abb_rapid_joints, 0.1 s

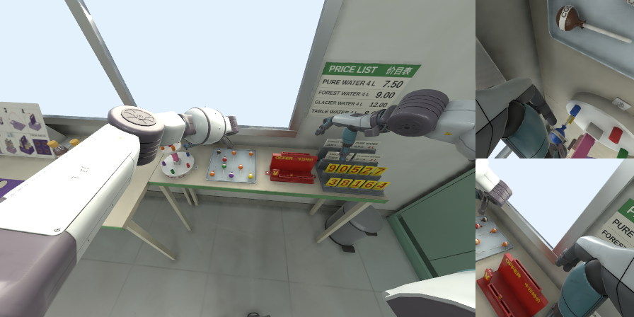R joints 61 95 -51 127 -117 44 -143, 569 -437 265, 10 1 -99, 98 15 10, 119, tips 21 -14 152, 30 130 154, 6 130 154. L joints 100 1 -120 50 51 -101 19, 829 154 106, -30 94 -16, -84 -18 52, 22, tips 21 -29 153, 22 -88 155, 8 -55 90. Torso joints 509. Base. Camera 174 -12 678, 67 -10 -74, -15 -99 0
T_ROB_R: MoveAbsJ [61.3,95.2,-51.0,127.3,-116.8,43.7,-142.5], vmax, fine, tool0;
T_ROB_R: g_MoveTo 119.0;
T_ROB_R: Set_thumb [21.3,-13.6,151.9];
T_ROB_R: Set_index [29.9,129.6,153.6];
T_ROB_R: Set_middle [5.8,130.3,154.5];
T_ROB_L: MoveAbsJ [100.0,1.4,-120.5,49.6,51.4,-100.7,19.0], vmax, fine, tool0;
T_ROB_L: g_MoveTo 22.0;
T_ROB_L: Set_thumb [21.2,-29.0,152.9];
T_ROB_L: Set_index [22.3,-87.6,155.1];
T_ROB_L: Set_middle [8.3,-55.0,90.2];
Set_torso [508.7];
Set_base [0.0,0.0,0.0];

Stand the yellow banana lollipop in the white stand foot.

T_ROB_R: MoveAbsJ [61.3,95.2,-51.0,127.2,-116.8,43.7,-142.6], vmax, fine, tool0;
T_ROB_R: Set_thumb [21.2,-13.5,151.9];
T_ROB_R: Set_index [30.0,129.5,153.6];
T_ROB_R: Set_middle [5.7,130.2,154.5];
T_ROB_L: MoveAbsJ [99.2,-1.3,-119.5,45.7,51.5,-100.7,18.1], vmax, fine, tool0;
T_ROB_L: g_MoveTo 22.4;
T_ROB_L: Set_thumb [21.4,-28.8,152.9];
T_ROB_L: Set_index [22.2,-87.4,155.0];
T_ROB_L: Set_middle [8.3,-55.0,92.2];
